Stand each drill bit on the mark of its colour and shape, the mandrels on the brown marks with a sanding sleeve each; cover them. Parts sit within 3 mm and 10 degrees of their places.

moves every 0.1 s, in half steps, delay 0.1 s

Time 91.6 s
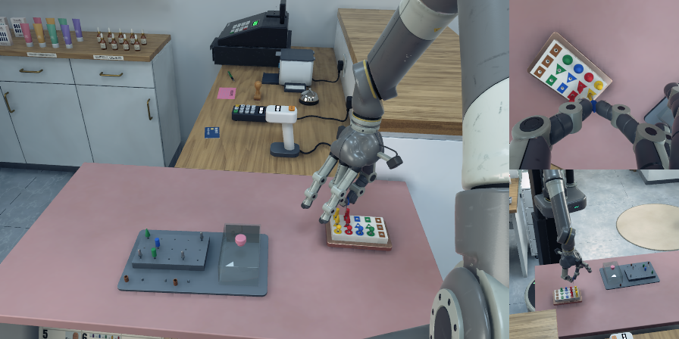C533 R558643440493600496416492447003t500486675i530597676m500511678r470597676e563508370

R542540513
R521542506
R508534501502502498500
R502524500
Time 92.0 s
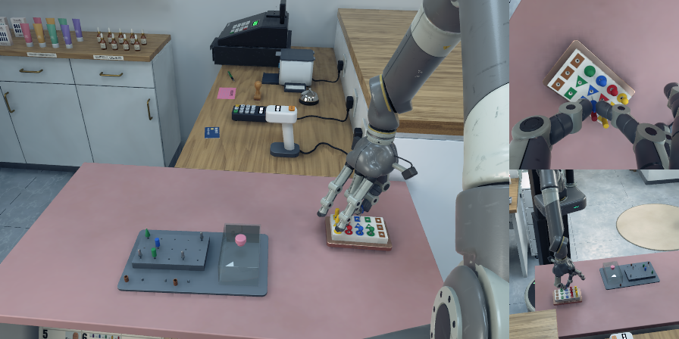C533 R564652442494600496415493447003t500486675i530597676m500511678r470597676e566514374

R498514500
hold
hold
R500500498
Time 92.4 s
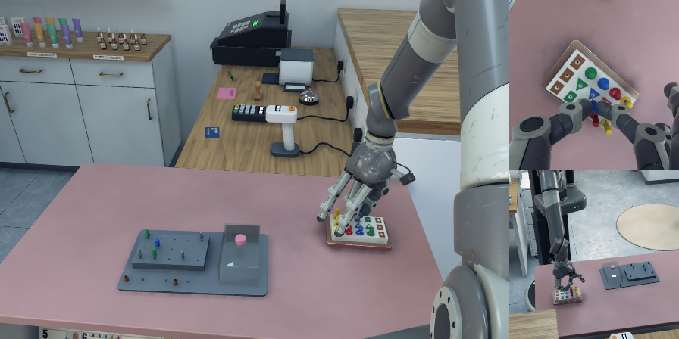C533 R564654442494600497415493447003t500486675i530597676m500511678r470597676e566515375

hold
R500500500500500502500
R500502500
R500506498
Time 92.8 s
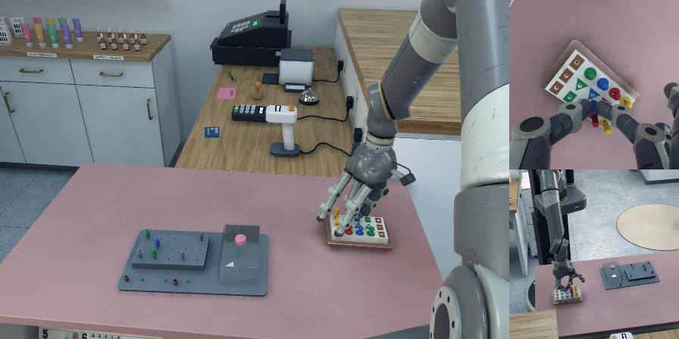C533 R564654442494600497415493447003t500486675i530597676m500511678r470597676e566515375

R498510498
R500512500
R500514502
R500516500
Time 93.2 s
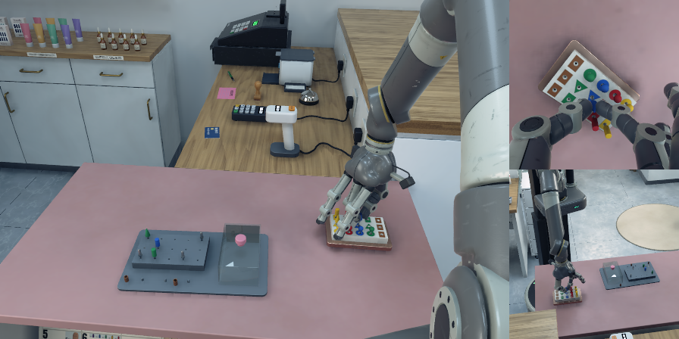C533 R564656442494600497415493447003t500486675i530597676m500511678r470597676e566516376

R500514500
R500510500
hold
hold
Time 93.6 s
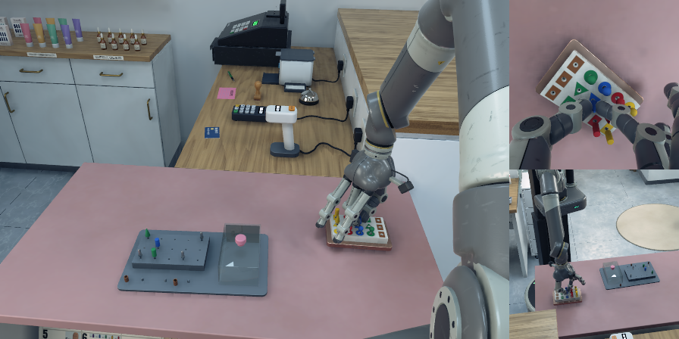C533 R564659442494600497415493447003t500486675i530597676m500511678r470597676e567518377

hold
Rt500503499m500495498
Rt500501500m500499500
Rt500498500m500501500
Rt500497500m500503500
Rt500496500m500504500
Rt500496500
Rt500498500i500510494m500503500r500510494
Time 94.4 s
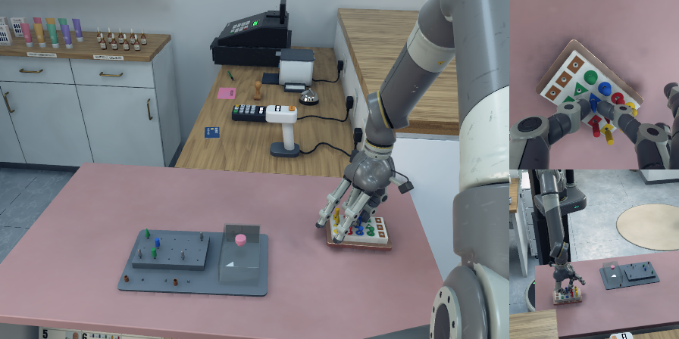C533 R564659442494600497415493447010t500482676i530597676m500515678r470597676e567518377

Rt500499500i500516490r500516490
Rt500499500i500516490r500520487
Ri500516489m500501500r500516489
R502492500i500512491r500512491
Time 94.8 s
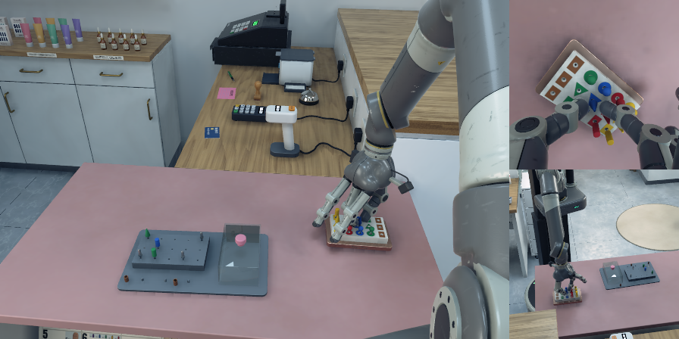C533 R564659442494600497415493447014t500480676i530613666m500517678r470615665e567518377

R502476500i500509493r500507494
R488464497500504500500i500505496
R465460494500510500500i500503497r500502498
R437468491498516500500i500501499
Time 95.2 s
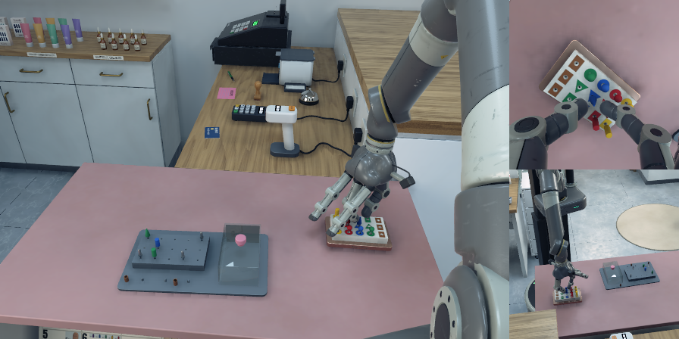C533 R562653441493600497414493449015t500480676i530624658m500518678r470623658e564513374

R414484487498522500500
R400496485500526500500
R396498483500528500500
R396498483500528500500e429490494
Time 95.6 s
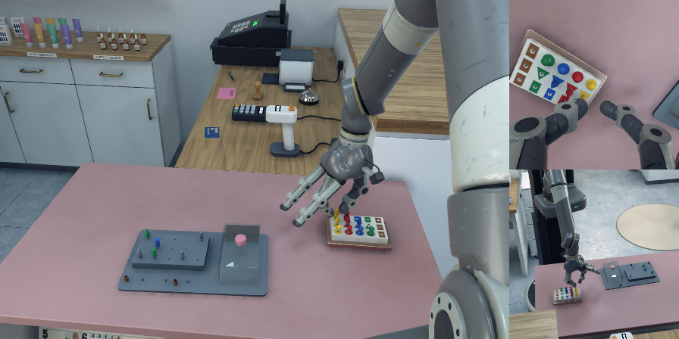C533 R543650439493600498407493465015t500480676i530625657m500518678r470624657e552509372

R396500483500526500500
R398500485500526500500
R398500483500528500500
R398498483500526500500
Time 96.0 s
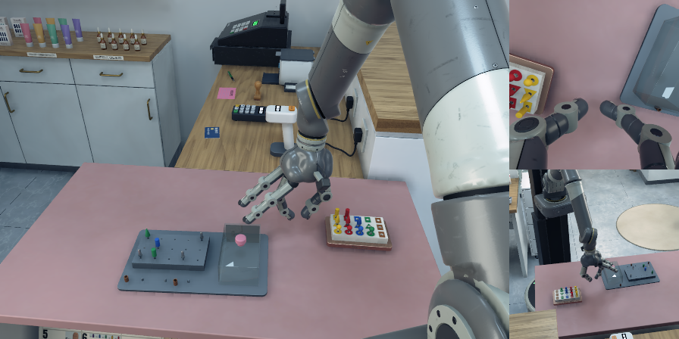C533 R520650435493600499401493486015t500480676i530625657m500518678r470624657e537508370

R396498483500526500500
R396500483500526500500
R396500483500526500500
R398500483500526500500
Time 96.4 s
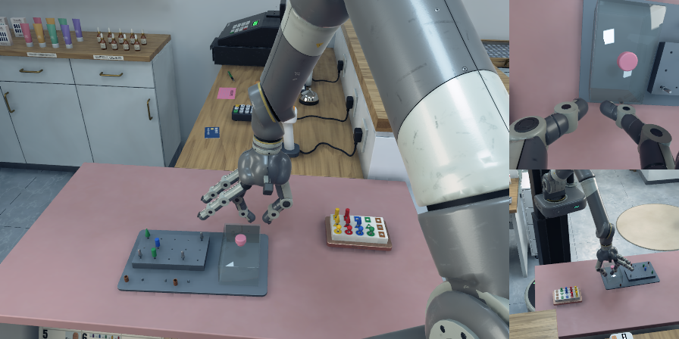C533 R497650432493600500400493507015t500480676i530625657m500518678r470624657e522509367

R396500483500526502500
R396498485500526502500e431516476
R398500483500526500500e429520474
R399500483500526500500
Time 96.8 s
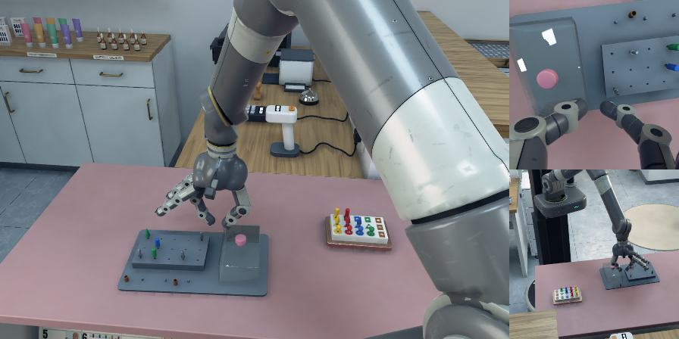C533 R474650428493600502404493527015t500480676i530625657m500518678r470624657e507513362

R406500484500526500500
R414500487502522500500
R424502488502518500500
R438504489500514502500
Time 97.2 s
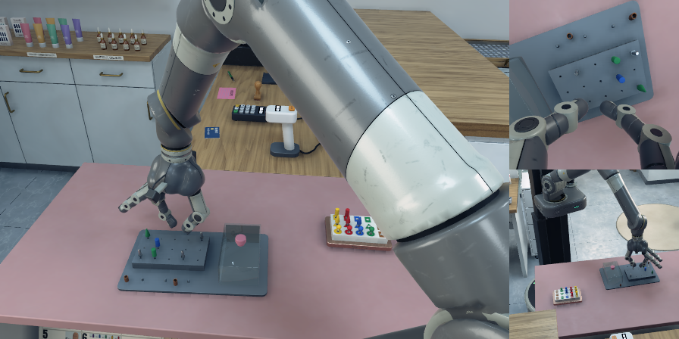C533 R454650425494600503411493544015t500480676i530625657m500518678r470624657e495518357

R455510493500512502500
R472514497
R488518497500502500500
R498514498
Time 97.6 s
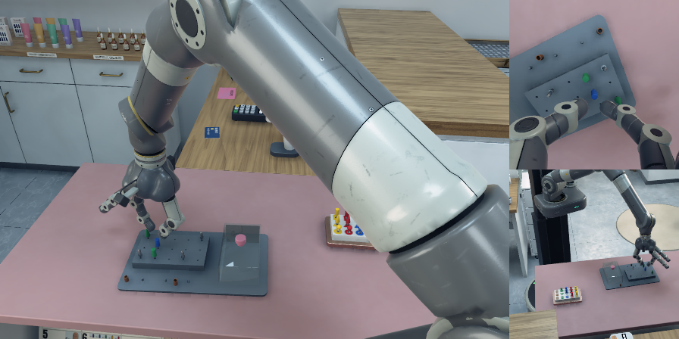C533 R445652424494600503414493551015t500480676i530625657m500518678r470624657e491522357

hold
hold
hold
R500508500
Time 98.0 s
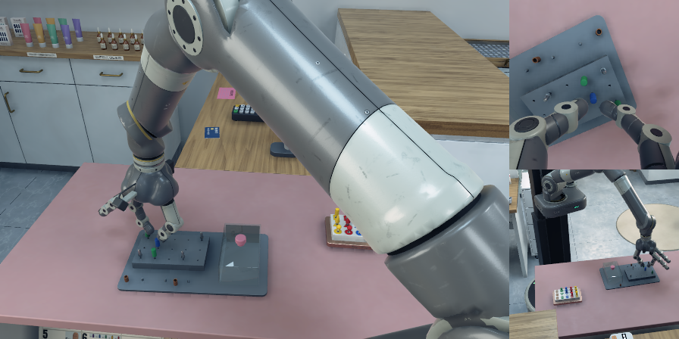C533 R445654424494600503414493551015t500480676i530625657m500518678r470624657e491523357

R500516502
R500524502
R500524500
R500518500
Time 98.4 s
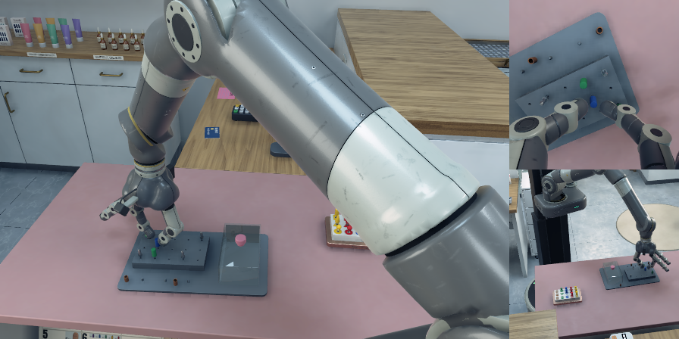C533 R445658424494600503414493551015t500480676i530625657m500518678r470624657e490526359

R500512500
hold
hold
hold
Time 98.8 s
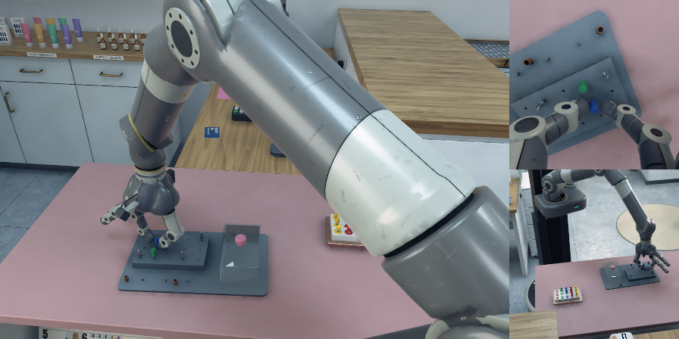C533 R445660424494600503414493551015t500480676i530625657m500518678r470624657e490527359

Rt500505500m500495500
hold
Rt500505500m500495500
Rt500505500m500494500
Rt500502499i500499501m500495498
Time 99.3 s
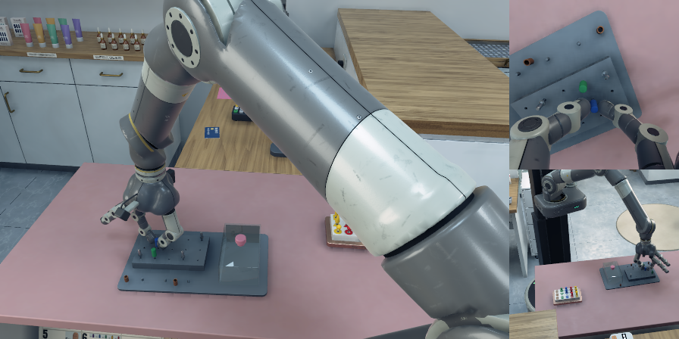C533 R445660424494600503414493551007t500484676i530625657m500514679r470624657e490526359

Rt500504498i500495504m500491496r500495504
Rt500507497i500493506m500488494r500493506
Rt500507497i500493506r500492506
R500492500t500508497i500492506m500488495r500492506
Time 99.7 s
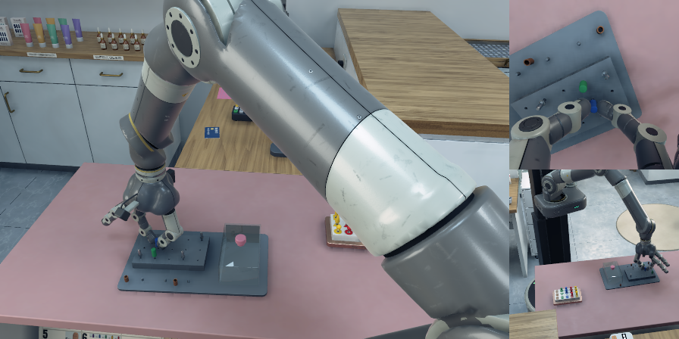C533 R445660424494600503414493551005t500484676i530620661m500512678r470619661e490526359

R500478500i500492506r500492506
R504458502502502500500i500492506r500492505
R514440502500504500500t500508497i500492505r500492505
R537436506500506500500i500492505r500492505
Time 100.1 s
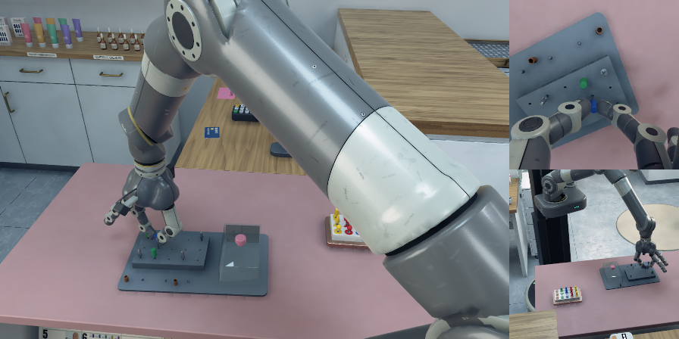C533 R445653424494600504415493552005t500484676i530611668m500512678r470609668e492521357

R568448513500508500500i500494504r500492505
R589466518498508500500i500494504r500492504e542460499
R599484521498508500500i500496502r500492504
R601494521500508500500i500499500r500494503
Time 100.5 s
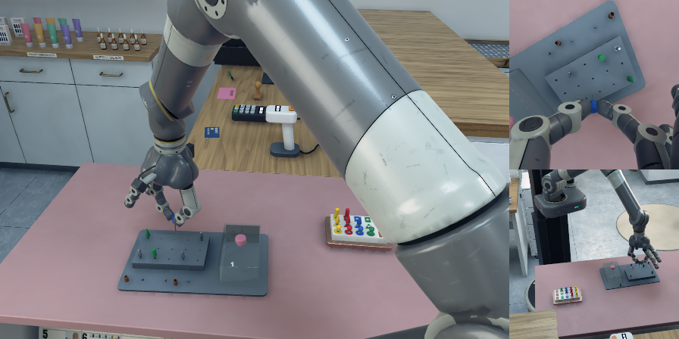C533 R461643427493600504418492556005t500484676i530602673m500512678r470600674e501511356

R603498521500508500500
R603500521498508498500i500498501r500498501
R601500521498508498500
R601502521500510500500
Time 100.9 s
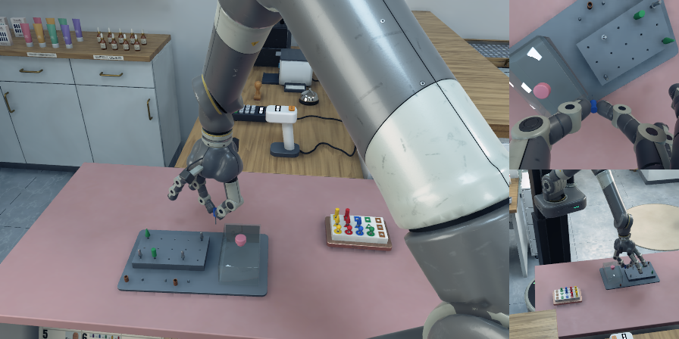C533 R484643432494600504421493561005t500484676i530601674m500512678r470595676e512507360

R603500521500510500500
R603498521500508498500
R603500521500508498500
R601502521500508500500e540498516
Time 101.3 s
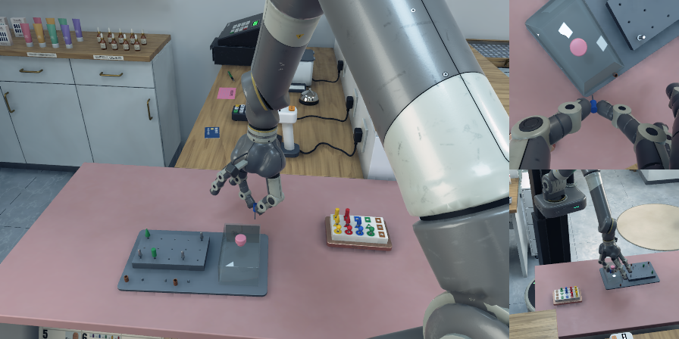C533 R506643436494600505426493566005t500484676i530599675m500512678r470595676e523505363

R603500521500510500500
R603500521500510498500
R601500521500508500500
R601500521500508500500
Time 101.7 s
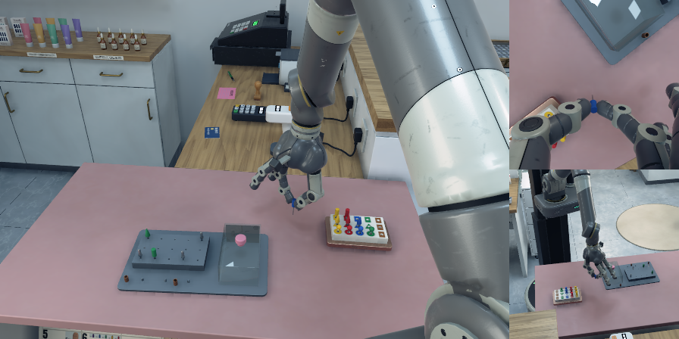C533 R529643441495600505430493571005t500484676i530599675m500512678r470595676e533506367

R603500521500508500500
R599502519500508500500
R593502518500508500500
R582508517500508498500
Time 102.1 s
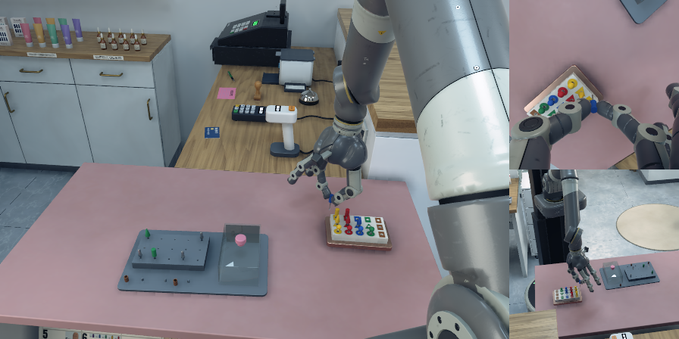C533 R551644445495600505435493576005t500484676i530599675m500512678r470595676e544508370

R570516514502506498500
R547528509502504500500
R527534505500504500500
R510532503
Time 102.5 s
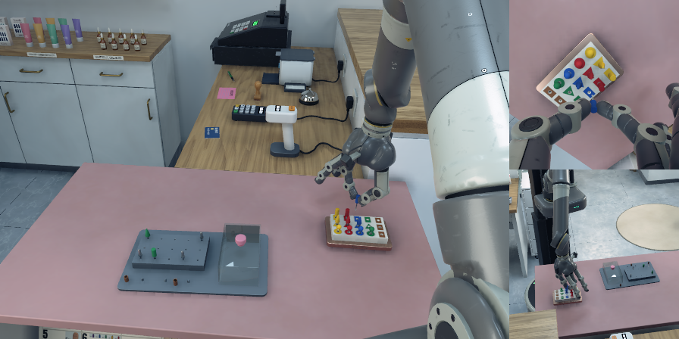C533 R564648448495600506438493578005t500484676i530599675m500512678r470595676e549512375

R500524502
R498514500
hold
R500500500
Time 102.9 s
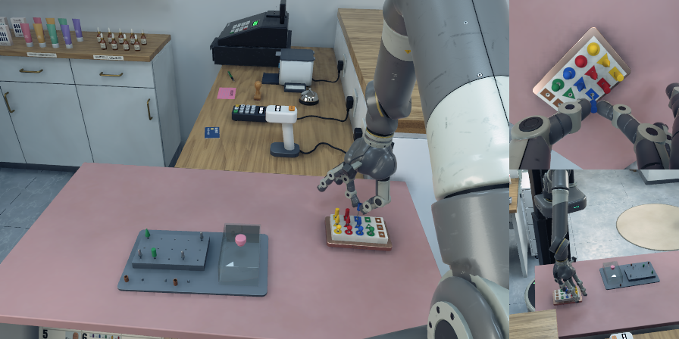C533 R565653448496600505439493579005t500484676i530599675m500512678r470595676e550515376

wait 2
R500500500
R500502500
R500506500
R500510500e496506504
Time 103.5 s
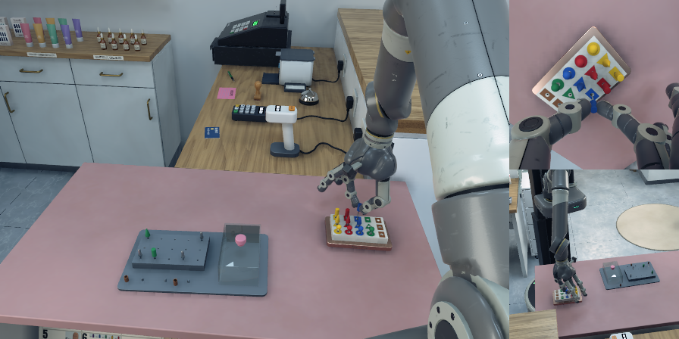C533 R564653448496600506439493579005t500484676i530599675m500512678r470595676e550515376

R500514500e497508506
R500516500e499510506
R500516500e501510506
R500512500e500506504
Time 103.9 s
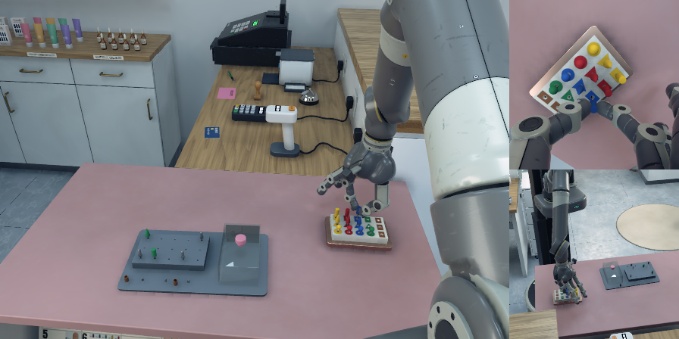C533 R565656448496600505439493579005t500484676i530599675m500512678r470595676e549517378

R500506500e500502502
hold
hold
Rt500507497i500499500m500492497
Rt500502499m500497499
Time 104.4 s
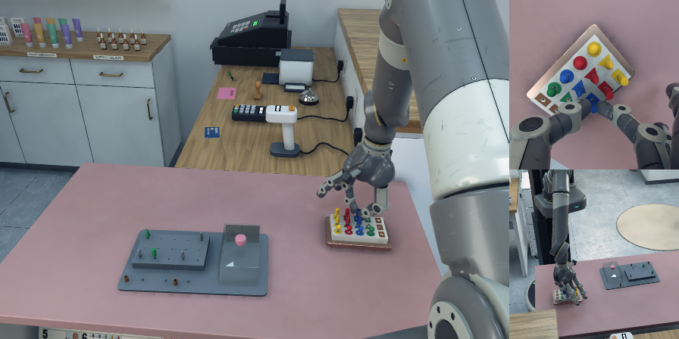C533 R565657448496600506439493579005t500484676i530599675m500512678r470595676e549517378

Rt500499500i500501500m500501500
Rt500497500i500501500m500502500
Rt500496500m500503500
hold
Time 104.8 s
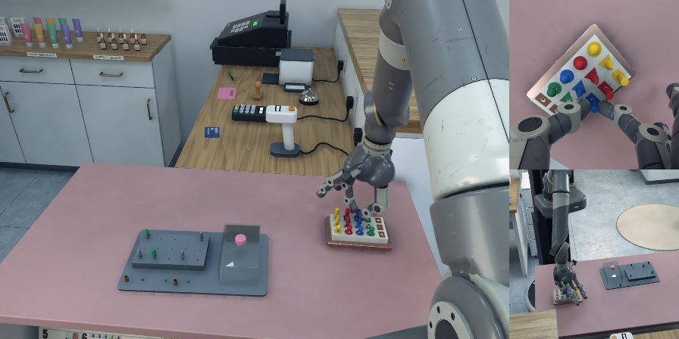C533 R565657448496600506439493579009t500482676i530599675m500515678r470595676e549517378

Ri500504497m500503500r500505497
Ri500513492r500516491
R500498500i500516490r500517491
R500484500i500516489r500516490
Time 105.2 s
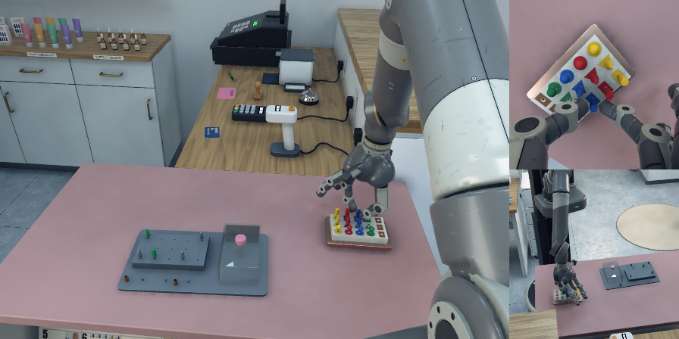C533 R565657448496600506439493579014t500480676i530607670m500518678r470605671e549517378

R496468498i500513490r500514490
R475458493i500509492r500512491
R450460485i500506495
R423474478
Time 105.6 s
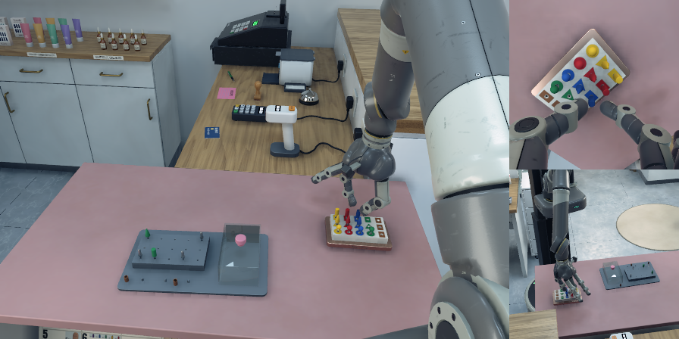C533 R561650447495600506439492579015t500480676i530622659m500518678r470623659e546511374

R405490474r500501499
R396498471
R394500472r500502498
R396500471e439492477
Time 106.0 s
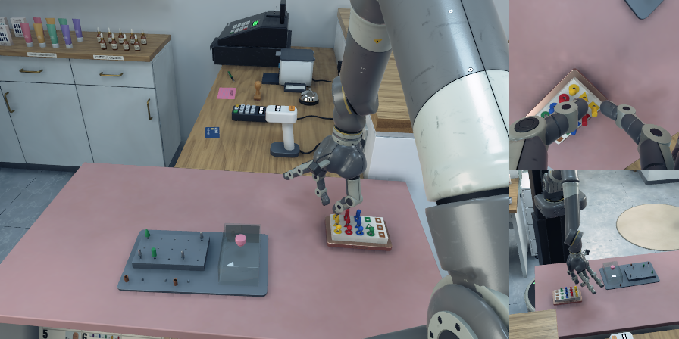C533 R540648441496600506439493579015t500480676i530625657m500518678r470623659e534507369

R396500471e439494477
R394498472r500503497e443494476
R394498472e445496476
R396500471e445500476
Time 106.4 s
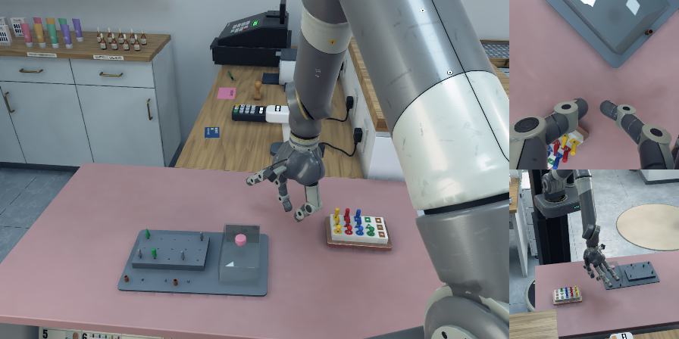C533 R517648435496600506439493579015t500480676i530625657m500518678r470623659e521506364

R396500471e445502474
R396500473
R394500472
R396500471
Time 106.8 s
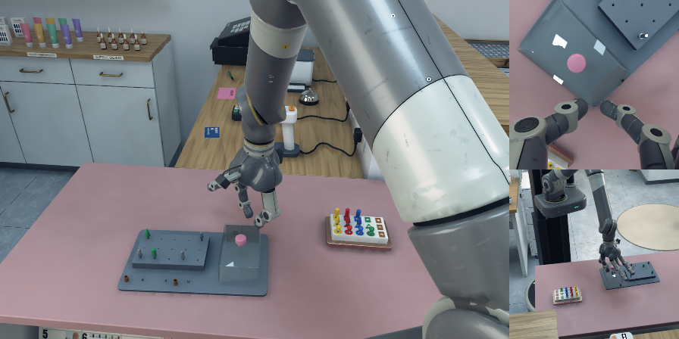C533 R494648429496600506439493579015t500480676i530625657m500518678r470623659e509508358

R396500471
R396500471
R396500471
R400498473
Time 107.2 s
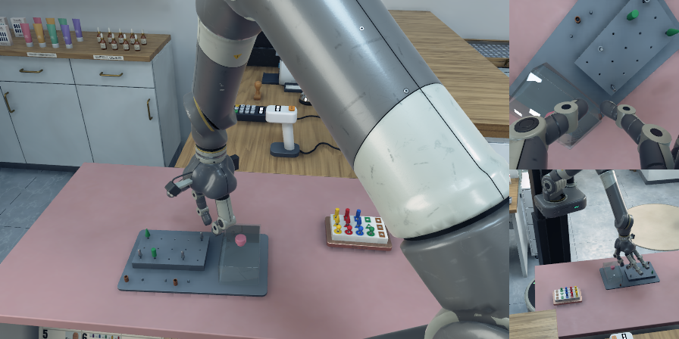C533 R471648423496600505439493579015t500480676i530625657m500518678r470622659e498511352

R407500474
R417502479e457522477
R430508482
R448516486
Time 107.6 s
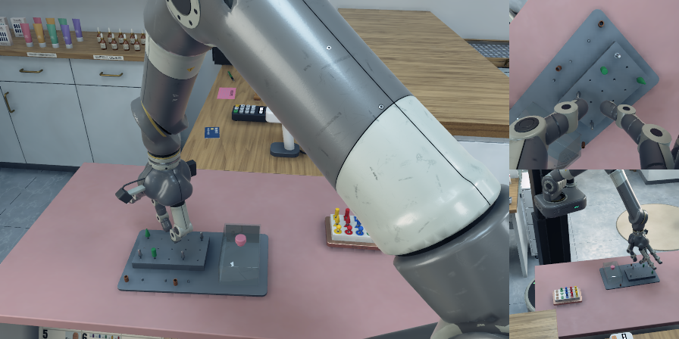C533 R451648418496600505439493579015t500480676i530625657m500518678r470622659e488516348

R467522490
R483522496
R494518499
R500510500
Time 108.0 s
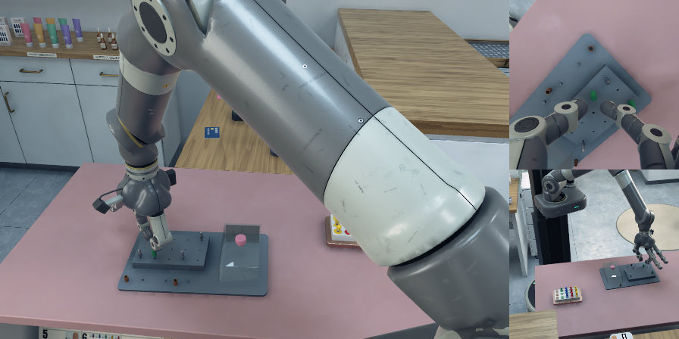C533 R444653416496600505439493579015t500480676i530625657m500518678r470622659e485520348

hold
hold
hold
R500508502
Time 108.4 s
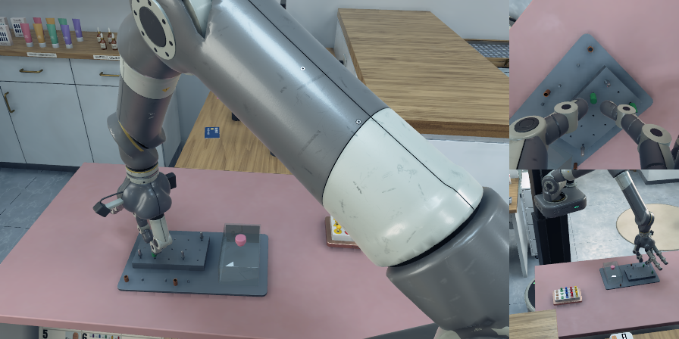C533 R444654416496600505439493579015t500480676i530625657m500518678r470622659e485520348

R500516502
R500522500
R500524500
R502518500
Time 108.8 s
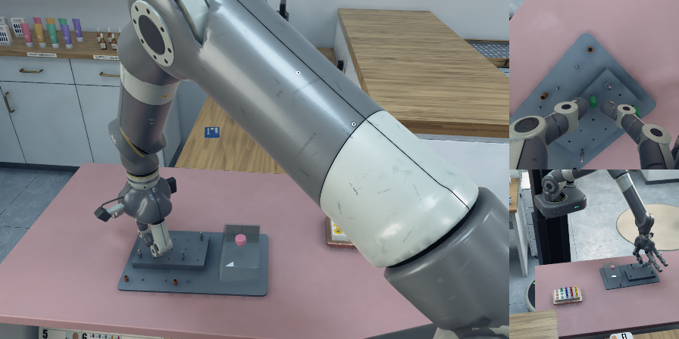C533 R444658416496600505439493579015t500480676i530625657m500518678r470622659e484522350

R502512500
hold
hold
hold
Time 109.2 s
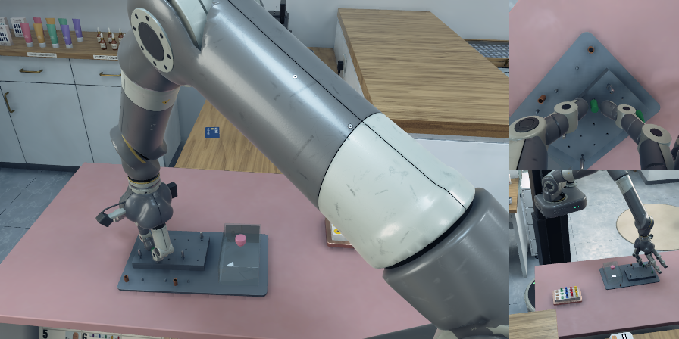C533 R445660416496600505439493579015t500480676i530625657m500518678r470622659e484523350

Rt500505500m500494500r500502498
hold
Rt500505500m500494500
Rt500502500m500499500
Rt500502499m500494498
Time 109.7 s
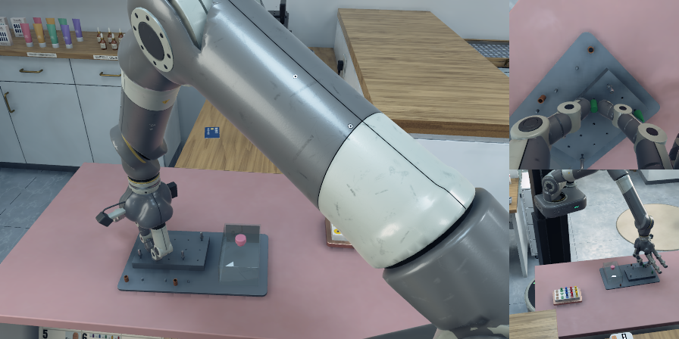C533 R445660416496600506439493579007t500484676i530625657m500514679r470621660e484523350

Rt500505497i500496503m500490495r500499500
Rt500507497i500492507m500487494r500495504
Rr500493506
R500492500t500508497i500492506r500494504
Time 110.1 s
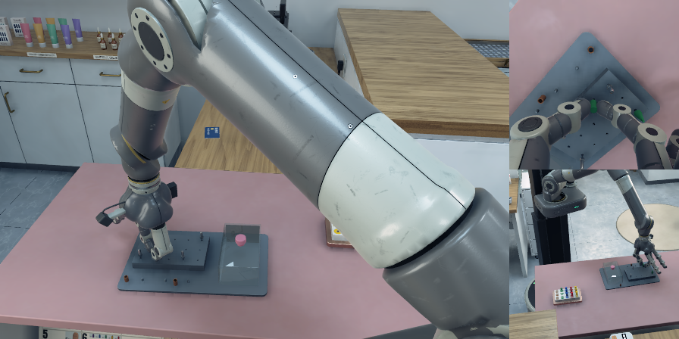C533 R445660416496600506439493579005t500484676i530619662m500512678r470614666e484523350

R500476500i500492506r500495503
R506454501i500492505r500496503
R519436504i500492505r500492505
R544436511i500492505r500494504
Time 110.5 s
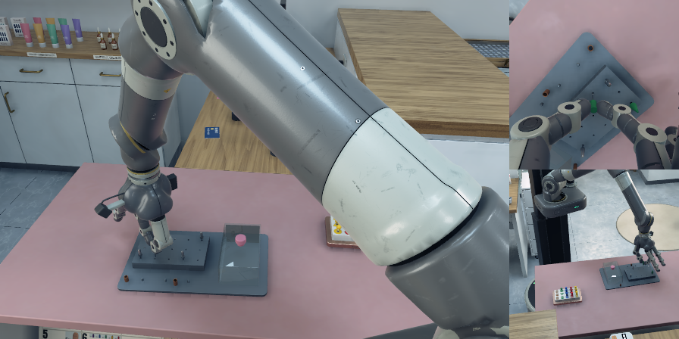C533 R446651416495600506439493579005t500484676i530608669m500512678r470608670e487517348

R575450520i500492505r500498501
R595470526i500493504r500498501
R604486527
R606496526e546478519
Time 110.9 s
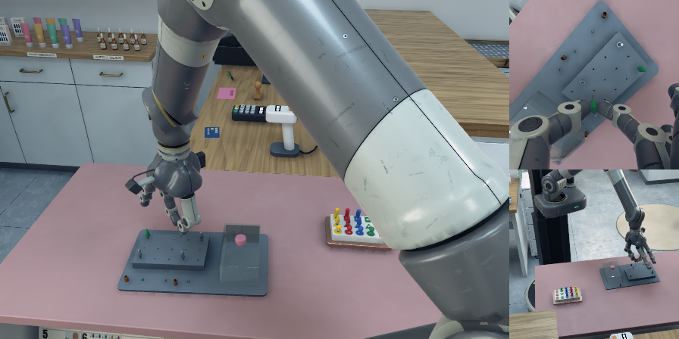C533 R465643421495600506439492579005t500484676i530600674m500512678r470604673e498508350

R606498526i500498501r500497501e544482519
R606500526e547484523
R606500526r500497501e549488525
R606500526i500499500r500496502e551490524
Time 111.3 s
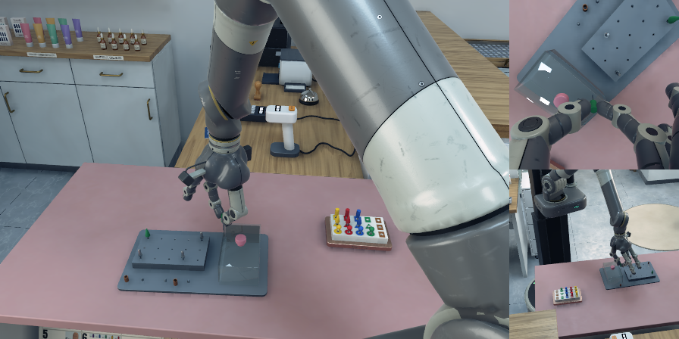C533 R489643427495600506439493579005t500484676i530599675m500512678r470600674e509505355

R606500528r500495502e551492524
R606498528e551494523
R608500526i500497501r500497501e551496523
R605500524e553498522
